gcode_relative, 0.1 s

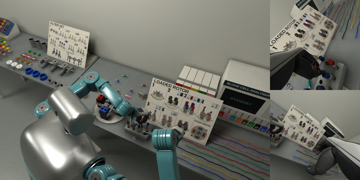R 399 -371 311, 0 0 -100, 100 0 0, 51, tips 15 14 124, 21 79 125, 4 80 125. L 494 -112 101, 1 0 -100, -98 20 -1, 10, tips 16 -33 125, 21 -58 125, 4 -58 126. Base. Camera 2 -539 1092, 48 48 -74, 70 -71 0

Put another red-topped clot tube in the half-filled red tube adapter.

T1 G91 G1 X0.0 Y0.0 Z0.0 A0.0 B0.0 C0.0 S50.6
T2 G91 G1 X0.0 Y0.0 Z0.0 A0.0 B0.0 C0.0 S0.0
T2 M100 (thumb) 0.0 -5.7 -1.6
T2 M100 (middle) 0.0 1.5 -0.6
